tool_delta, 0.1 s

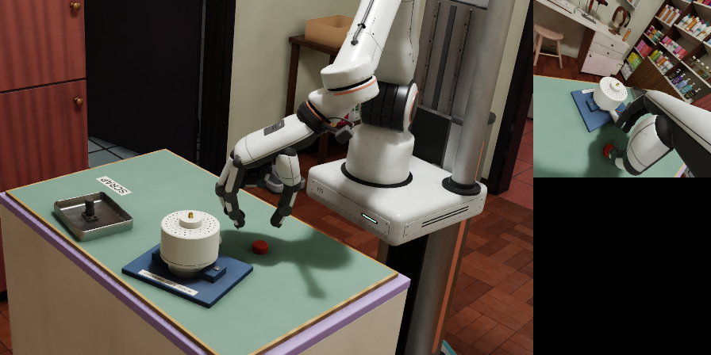R 31 583 1103, -1 100 0, -100 -1 -2, 45, tips 22 33 176, 34 99 178, 9 99 178, -14 57 93, -30 55 85. Base. Camera 671, 3 42 91, 100 -8 0

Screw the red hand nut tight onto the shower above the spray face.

R493489527501499505494t500503499i500498500m500498500r500500501l501500500 B500500500
